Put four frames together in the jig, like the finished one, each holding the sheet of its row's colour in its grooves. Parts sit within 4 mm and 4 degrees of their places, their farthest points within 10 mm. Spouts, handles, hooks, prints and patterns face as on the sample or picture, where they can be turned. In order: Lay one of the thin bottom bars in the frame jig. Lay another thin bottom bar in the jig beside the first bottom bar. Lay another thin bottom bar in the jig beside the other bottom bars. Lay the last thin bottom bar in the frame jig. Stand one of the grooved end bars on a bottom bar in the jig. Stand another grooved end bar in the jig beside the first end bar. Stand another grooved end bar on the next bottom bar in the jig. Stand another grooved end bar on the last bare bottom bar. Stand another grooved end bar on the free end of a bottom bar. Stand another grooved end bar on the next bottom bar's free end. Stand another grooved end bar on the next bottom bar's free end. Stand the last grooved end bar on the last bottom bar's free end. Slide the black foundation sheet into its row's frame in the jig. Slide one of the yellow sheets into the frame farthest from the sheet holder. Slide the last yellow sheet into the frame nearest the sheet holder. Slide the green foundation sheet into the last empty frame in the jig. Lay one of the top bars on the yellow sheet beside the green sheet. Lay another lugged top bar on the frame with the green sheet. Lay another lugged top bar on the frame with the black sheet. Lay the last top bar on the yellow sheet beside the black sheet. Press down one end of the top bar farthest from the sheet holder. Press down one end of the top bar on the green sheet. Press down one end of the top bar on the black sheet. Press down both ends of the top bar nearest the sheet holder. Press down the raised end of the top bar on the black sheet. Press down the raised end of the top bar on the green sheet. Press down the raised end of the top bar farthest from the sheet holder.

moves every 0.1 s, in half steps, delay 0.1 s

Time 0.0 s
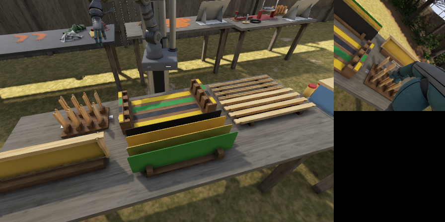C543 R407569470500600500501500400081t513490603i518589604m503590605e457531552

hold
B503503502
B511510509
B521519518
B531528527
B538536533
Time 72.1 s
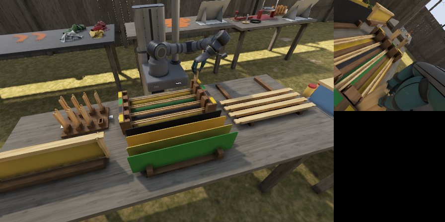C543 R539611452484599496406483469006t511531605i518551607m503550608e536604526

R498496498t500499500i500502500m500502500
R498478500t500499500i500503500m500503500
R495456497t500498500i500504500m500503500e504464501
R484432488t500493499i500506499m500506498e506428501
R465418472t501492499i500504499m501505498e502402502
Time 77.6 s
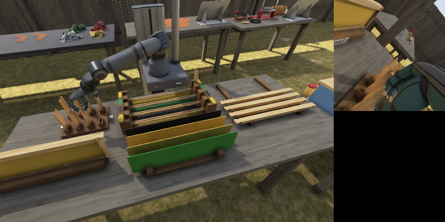C543 R393617383487599496404486476021t512523604i518556606m503556606e487563438

hold
R500500500t500504501i501497501m500496501
Ri501497501
Rt500505500i500497500
Rt501507500i500497500m500496500
Rt501507499i500497500m500495499
Ri500497500m500495499
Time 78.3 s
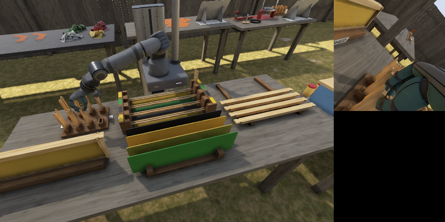C543 R393617383487599496404486476012t513527605i518553606m503552607e487563438

Ri500496499m500495498
Rt500506499i499495499m500494498
Rt500510497i499495499
Rt500511497
Rt500511497
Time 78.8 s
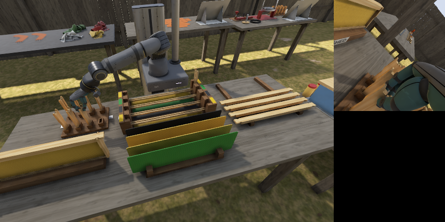C543 R393617383487599496404486476006t513530605i518549606m503548606e487563438

Rt500511497
Rt499511497
hold
R500492500
R500476500
R504450501
R509422504
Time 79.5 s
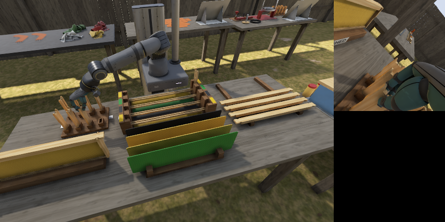C543 R393616383487599496404486476005t512532605i518550607m503549607e487563438

R532410511
R567410523e559464538
R599424536
R622442543
R632460550
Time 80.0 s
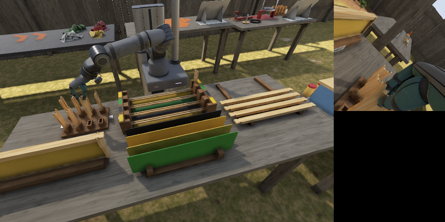C543 R401600385486599496404486476005t512532605i518550607m503549607e494556444

R638474551
R642484552
R642490552
R642494552e603528590
R642496552
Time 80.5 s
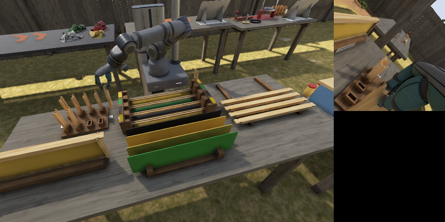C543 R428595395486599496404486476005t512532605i518550607m503549607e516554459

R642498552
R642500552
R642500552
R642500552
R642500552
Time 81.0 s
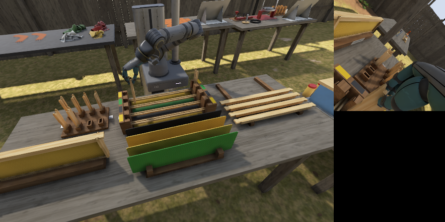C543 R456594405486599496404486476005t512532605i518550607m503549607e533562478

R642500552
R642500552
R642500552
R642500552502500500500
R642500552
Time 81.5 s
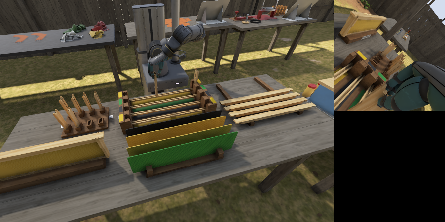C543 R484594415486599496404486476005t512532605i518550607m503549607e540572498

R642500552e504540558
R643500550e501536549
R643500550e500530539
R643502550e497522532
R641502549e497516524
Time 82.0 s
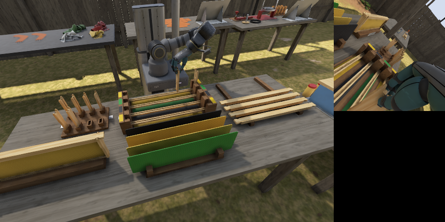C543 R512594425486599496404485476005t512532605i518550607m503549607e541579510

R635502548
R620502543e496492507
R595504535e495484505
R567504523
R536502512
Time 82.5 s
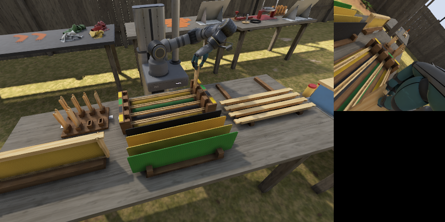C543 R537594435486599496404485476005t512532605i518550607m503549607e540580513

hold
hold
hold
hold
hold
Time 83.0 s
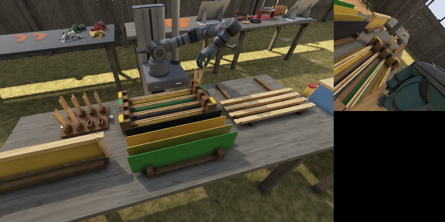C543 R542595436486599496404486476005t512532605i518550607m503549607e540579513

hold
R497500497
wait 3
R500504498500492498500
R502510498500486498500
R502520500500486498500
R500528500
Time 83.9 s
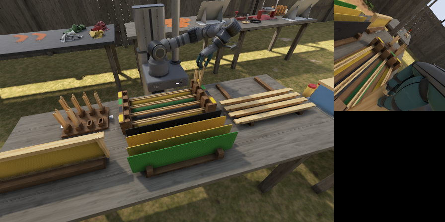C543 R542595436487599496405486473005t512532605i518550607m503549607e540579514

R498536498
R498544498500498500500
R498552498
R498558500
R498556500
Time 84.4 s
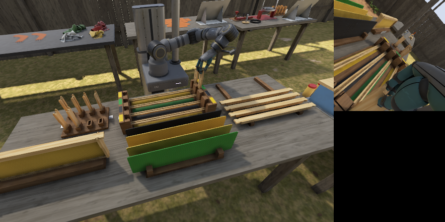C543 R542603436487599496406487469005t512532605i518550607m503549607e540582517

R498550500
R498532498
hold
hold
hold
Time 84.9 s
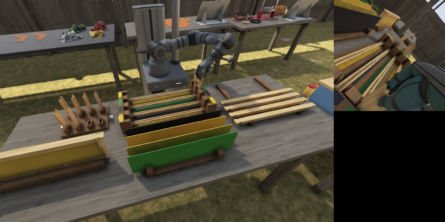C543 R542611436487599495406486469005t512532605i518550607m503549607e540586518

Rt499501499i500497499m500496498
Ri500499500m500499500
Rt500499500i500501500m500501500
R498498500i500502500m500502500
R498480500t501499500i500502500m500502500
R495458497t500498500i500503500m500503500
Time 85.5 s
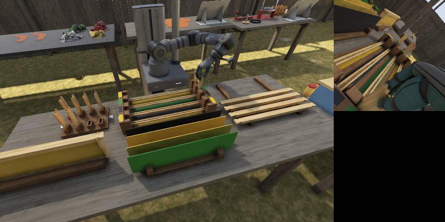C543 R542611436487599496406487469008t512530605i518551607m503550607e540586518

R481432492t500494500i500505500m500505500e501476488
R463418484t500493499i500506499m500506499
R429430470t501495499i500503499
R396452459500502500500m501502499
R372476449
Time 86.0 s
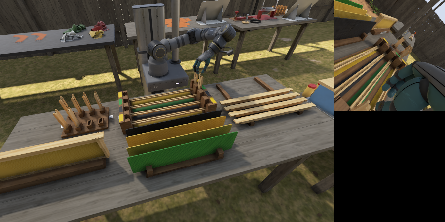C543 R538600434487599496406487469020t512524605i518556606m503556606e539581516

R360490447i500499500
R358500446500502502500
R358504446e506484462
R358508446500502502500
R356508446
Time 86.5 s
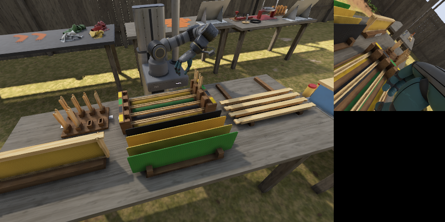C543 R512597424488599496406487470021t513523604i518556606m504556605e539576512

R356510448
R356510448498502500500
R356510448m500499500
R356510448498504502500
R356512448500502502500
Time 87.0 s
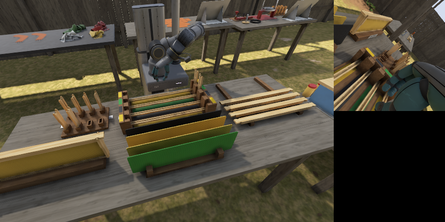C543 R484599414488599496405487471021t513523604i518555606m504556605e539569499

R356512448500502502500
R356510448
R356510448
R355510450498502502500
R355510450
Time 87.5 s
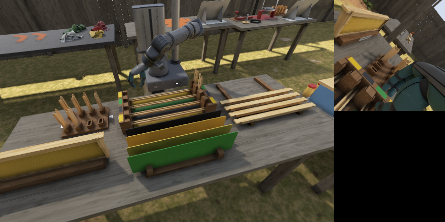C543 R456601404487599497405487472020t513523604i518555606m504555605e532560479

R355510450
R355510450e408480398
R355510450498502500500
R355510450
R355510450
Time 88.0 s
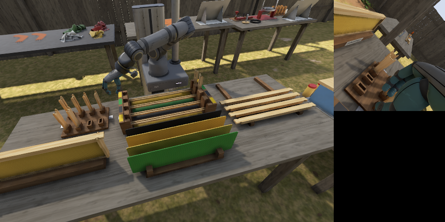C543 R428603395487599497405487473020t513523604i518555606m504555605e516554459

R355510452498502502500
R355510452
R355510452
R359510452
R368512457498502500500
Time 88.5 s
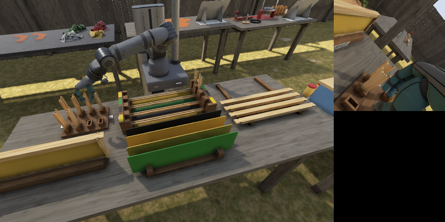C543 R400605386486599497404486475020t513523604i518555606m504555605e493556444

R393514464
R422516475
R454514484
hold
hold
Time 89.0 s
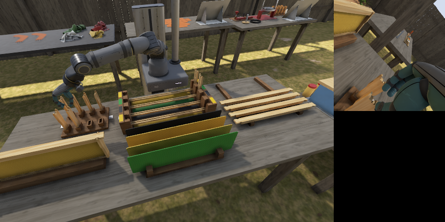C543 R380608379487599497404486476020t513523604i518555606m504555605e473563437

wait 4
R502498500
hold
hold
hold
R502510500
